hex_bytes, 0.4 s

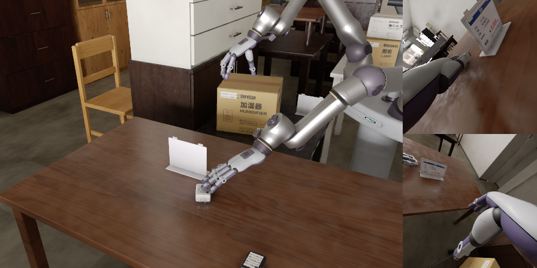R 159 446 1413, 0 100 0, -96 0 -29, 106, tips 16 -12 136, 28 115 137, 5 116 138, -18 116 134. L 109 688 944, -12 99 -12, 91 16 39, 36, tips 61 -115 81, 34 -160 103, 5 -173 107, -22 -160 106. Camera 679, 0 46 89, 100 0 0

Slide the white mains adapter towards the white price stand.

7FF800800800800800000800800800800800800800800800800800800888ADD75F704803829B0F80080080080280380C8008138177FF7F67F0
